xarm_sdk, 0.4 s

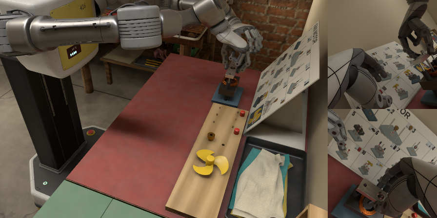R 661 167 132, 0 -1 -100, 100 2 0, 25, tips 15 30 134, 26 71 135, 7 71 135, -11 46 60. L 690 326 119, 45 -58 -69, -54 43 -72, 39, tips 14 -23 134, 25 -79 136, 7 -79 135, -11 -80 132. Base. Camera 785 -778 677, -30 72 -63, 92 39 1
right.set_servo_cartesian([661.5, 167.0, 132.1, 179.9, 0.6, 91.2])
right.set_gripper_position(204)
right.move_thumb(15.2, 30.0, 133.9)
right.move_index(25.9, 71.1, 135.3)
right.move_middle(6.7, 71.0, 135.2)
right.move_ring(-10.7, 46.3, 60.1)
left.set_servo_cartesian([689.9, 325.6, 119.1, -133.7, -6.9, -135.7])
left.set_gripper_position(323)
left.move_thumb(14.1, -23.1, 134.2)
left.move_index(25.1, -78.9, 135.6)
left.move_middle(6.8, -78.6, 135.3)
left.move_ring(-11.3, -79.6, 131.6)
base.move(0.0, 0.0, 0.0)

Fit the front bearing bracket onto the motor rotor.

right.set_servo_cartesian([661.3, 167.4, 125.7, 179.9, 0.6, 91.2])
right.set_gripper_position(83)
right.move_thumb(17.1, 49.7, 128.1)
right.move_index(24.5, 60.9, 132.4)
right.move_middle(6.8, 61.7, 131.2)
right.move_ring(-10.6, 46.1, 60.4)
left.set_servo_cartesian([689.8, 325.7, 119.1, -133.7, -6.9, -135.7])
left.move_thumb(14.4, -23.4, 134.2)
left.move_middle(6.7, -78.8, 135.3)
base.move(0.0, 0.1, 0.0)
